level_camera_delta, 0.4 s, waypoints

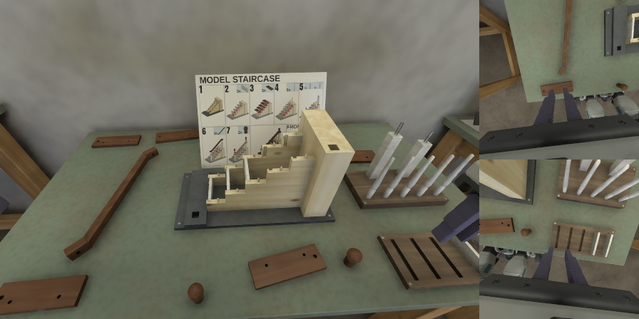R 390 363 201, -1 100 0, 100 1 6, 30. L -404 283 204, 1 100 0, 100 -1 8, 22. Base. Head -5 42. Camera 1236, 0 67 74, 100 0 0

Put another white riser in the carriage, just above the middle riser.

R637585523500500499500 L500500500500500500500 B500500500
